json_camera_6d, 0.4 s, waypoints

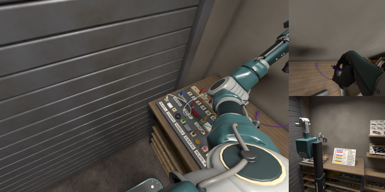R 628 -93 531, -1 68 74, 99 11 -10, 1, tips 18 36 105, 19 57 107, 7 46 63, -11 43 56, -22 42 51. Base. Head -25 52. Camera 1542, 0 -61 -79
{"arm": {"position": [0.628, -0.093, 0.531], "rotation": [0.150, -0.726, 0.671, 0.989, 0.114, -0.098], "gripper": 0.001, "thumb": [0.018, 0.036, 0.105], "index": [0.019, 0.057, 0.107], "middle": [0.007, 0.046, 0.063], "ring": [-0.011, 0.043, 0.056], "little": [-0.022, 0.042, 0.051]}, "base": [0.000, 0.000, 0.000], "head": [-0.437, 0.906]}

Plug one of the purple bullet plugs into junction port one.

{"arm": {"position": [0.597, -0.183, 0.494], "rotation": [-0.238, -0.541, 0.806, 0.968, -0.200, 0.151], "gripper": 0.000, "thumb": [0.021, 0.051, 0.097], "index": [0.022, 0.042, 0.097], "middle": [0.007, 0.046, 0.063], "ring": [-0.011, 0.043, 0.056], "little": [-0.022, 0.042, 0.051]}, "base": [0.000, 0.000, 0.000], "head": [-0.436, 0.906]}
